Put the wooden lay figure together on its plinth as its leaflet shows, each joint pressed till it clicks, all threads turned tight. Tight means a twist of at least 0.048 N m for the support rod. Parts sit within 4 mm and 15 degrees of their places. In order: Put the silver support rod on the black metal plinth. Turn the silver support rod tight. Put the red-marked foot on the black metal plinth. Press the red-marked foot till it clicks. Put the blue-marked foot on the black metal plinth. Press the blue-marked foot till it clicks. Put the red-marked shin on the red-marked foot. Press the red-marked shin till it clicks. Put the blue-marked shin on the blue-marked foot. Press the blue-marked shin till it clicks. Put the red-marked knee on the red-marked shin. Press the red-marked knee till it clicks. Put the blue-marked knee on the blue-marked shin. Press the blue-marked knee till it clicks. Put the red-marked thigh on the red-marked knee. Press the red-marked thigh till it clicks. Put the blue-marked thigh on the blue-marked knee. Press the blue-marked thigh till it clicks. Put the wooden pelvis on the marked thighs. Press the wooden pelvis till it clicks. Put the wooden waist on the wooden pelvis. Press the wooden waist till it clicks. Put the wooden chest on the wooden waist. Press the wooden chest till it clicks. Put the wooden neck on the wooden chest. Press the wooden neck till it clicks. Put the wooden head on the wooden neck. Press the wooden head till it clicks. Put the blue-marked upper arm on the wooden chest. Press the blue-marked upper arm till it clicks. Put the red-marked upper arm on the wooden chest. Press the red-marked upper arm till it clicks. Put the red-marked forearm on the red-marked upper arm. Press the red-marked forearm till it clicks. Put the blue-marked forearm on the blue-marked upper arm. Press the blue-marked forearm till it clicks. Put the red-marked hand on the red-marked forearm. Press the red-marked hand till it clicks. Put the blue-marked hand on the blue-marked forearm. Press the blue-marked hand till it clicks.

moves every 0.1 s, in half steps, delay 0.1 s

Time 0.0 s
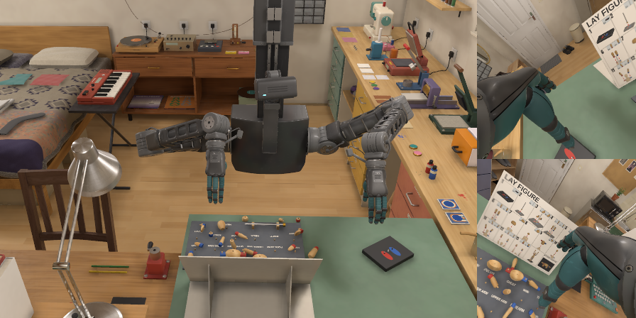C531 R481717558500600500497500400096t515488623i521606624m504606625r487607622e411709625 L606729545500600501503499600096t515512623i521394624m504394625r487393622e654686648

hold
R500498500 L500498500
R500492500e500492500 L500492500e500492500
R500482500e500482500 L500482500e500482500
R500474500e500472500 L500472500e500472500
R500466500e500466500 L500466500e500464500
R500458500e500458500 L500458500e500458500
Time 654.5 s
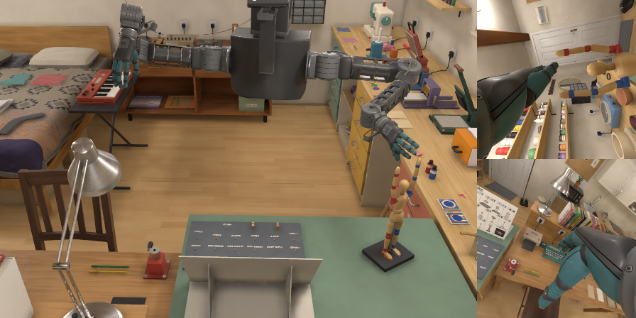C531 R401643624500600500480500402096t515488623i521606624m504606625r487607622e388649718 L649692576582540460530530591029t555396574i527357597m504347602r483355598e672662689

L517516489503480533500
L517516486500480534500
L513518484500480534500
L510516482497480535500
L510516481494480536500
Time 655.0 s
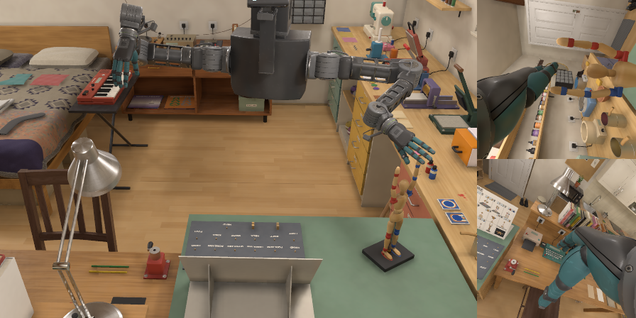C531 R401643624500600500480500402096t515488623i521606624m504606625r487607622e388649718 L652697573573564474503534594029t555396574i527357597m504347602r483355598e671661682

L509516480491480534500
L508516477489480533500
L504514475487480532500
L504514475487482532500
L502512476485482533500
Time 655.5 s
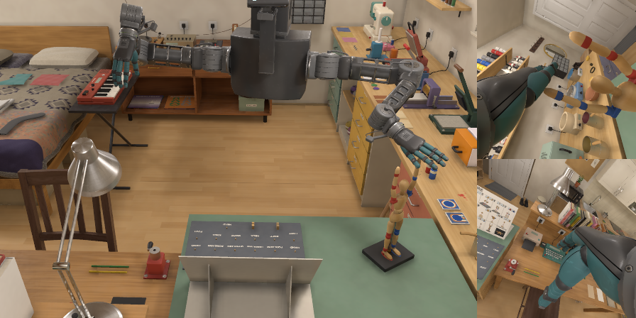C531 R401643624500600500480500402096t515488623i521606624m504606625r487607622e388649718 L653702567555581479476540589029t555396574i527357597m504347602r483355598e670660676

L502512476481482531500
L500512475480482528500
L499512477479482527500
L498510478480484525500
L499508481483488518500
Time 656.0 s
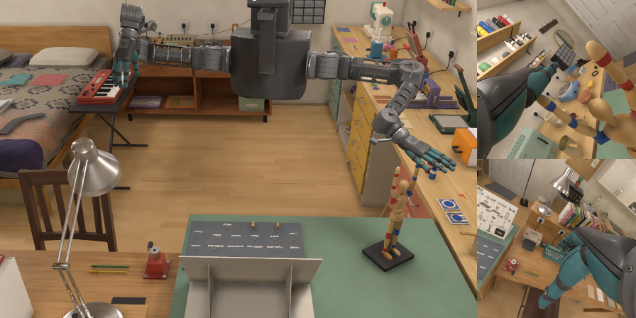C531 R401643624500600500480500402096t515488623i521606624m504606625r487607622e388649718 L653705561538588472452544576029t555396574i527357597m504347602r483355598e668659672

L498506487487492511500
hold
hold
hold
L501502498
L501506498
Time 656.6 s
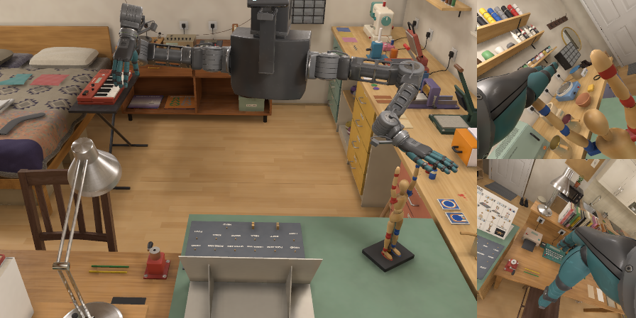C531 R401643624500600500480500402096t515488623i521606624m504606625r487607622e388649718 L652706559534588468447546571029t555396574i527357597m504347602r483355598e668659671

L501510498499498502500
L501512498
L501512498
L500512500
L500510500
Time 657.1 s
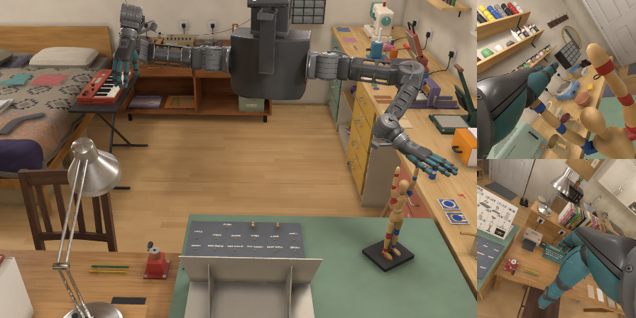C531 R401643624500600500480500402096t515488623i521606624m504606625r487607622e388649718 L652709559534589468446546571029t555396574i527357597m504347602r483355598e668659670

L502510501
L504510502
L505512503
L505514503
L505516503
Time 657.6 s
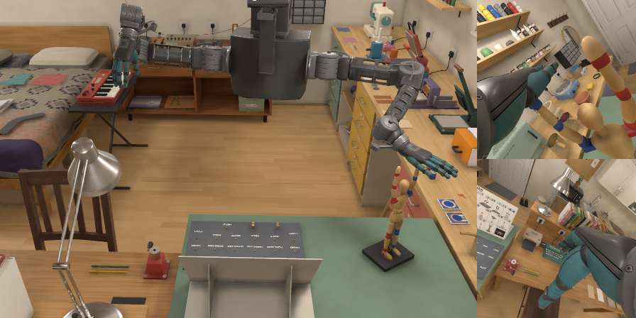C531 R402643624500600500480500402096t515488623i521606624m504606625r487607622e388649718 L653711559534589468446546571029t555396574i527357597m504347602r483355598e668659670

L504520505
L504522505
L504526505
L506528506
L505530507
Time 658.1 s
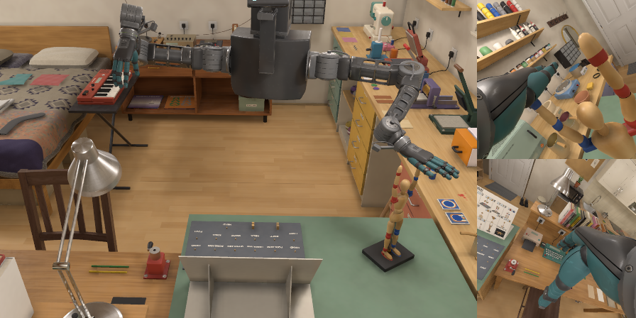C531 R402643624500600500480500402096t515488623i521606624m504606625r487607622e388649718 L654712559533589468446546571029t555396574i527357597m504347602r483355598e668659671

L505534507
L496502503500500500500
L495502502
hold
hold
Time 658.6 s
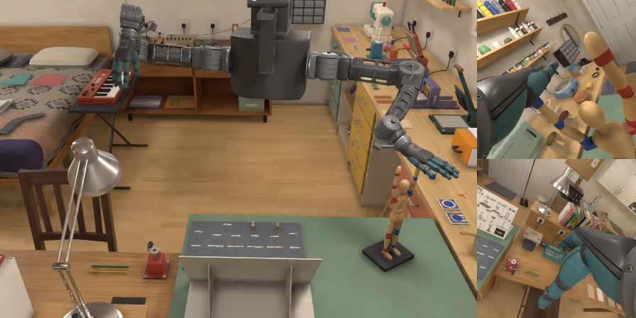C531 R402643624500600500480500402096t515488623i521606624m504606625r487607622e388649718 L654711559532589469446545571029t555396574i527357597m504347602r483355598e668659671

hold
hold
L494502499499500497500
L486496497497498496500
L488482498497498496500
L494468499
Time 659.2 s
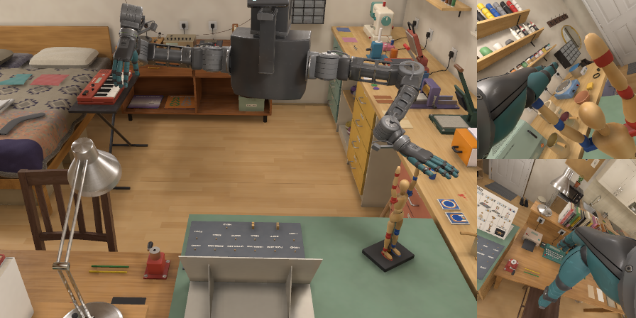C531 R401643624500600500480500402096t515488623i521606624m504606625r487607622e388649718 L653710559534588468446546570029t555396574i527357597m504347602r483355598e668659670

L494446506
L486430513
L474418527
L461418538
L448426554
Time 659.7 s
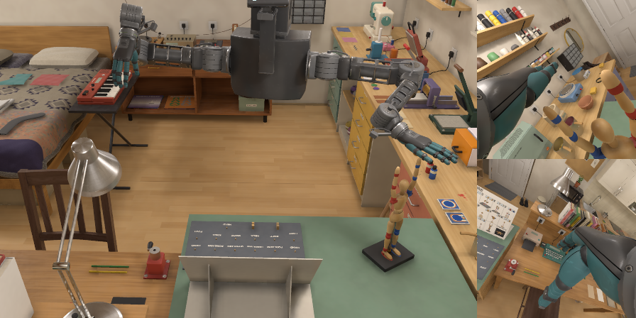C531 R401643624500600500480500402096t515488623i521606624m504606625r487607622e388649718 L649694563535588467446547570029t555396574i527357597m504347602r483355598e669658674

L440438561
L437456566
L439470562
L453484549
L467492532
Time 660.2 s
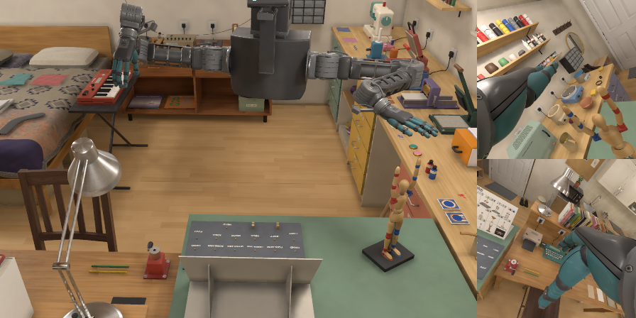C531 R401643624500600500480500402096t515488623i521606624m504606625r487607622e388649718 L634682578535588467446547570029t555396574i527357597m504347602r483355598e669658676

L485498515
L493500505
L500500500
hold
hold
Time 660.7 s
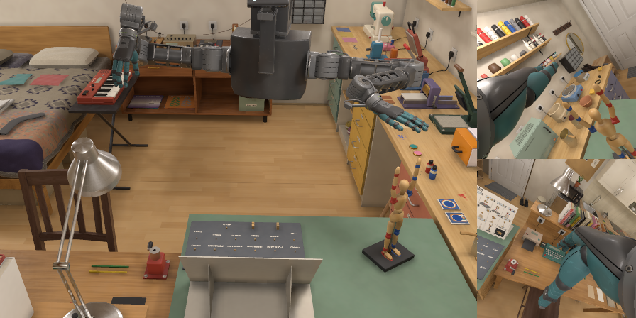C531 R401643624500600500480500402096t515488623i521606624m504606625r487607622e388649718 L631681581535588468446547570029t555396574i527357597m504347602r483355598e669658675

hold
hold
hold
hold
hold
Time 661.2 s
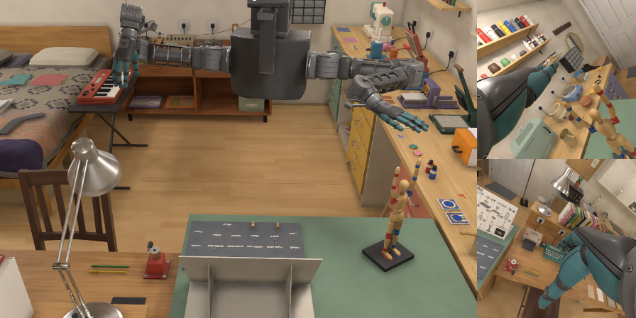C531 R401643624500600500480500402096t515488623i521606624m504606625r487607622e388649718 L631681581535588468446547570029t555396574i527357597m504347602r483355598e669658675

done
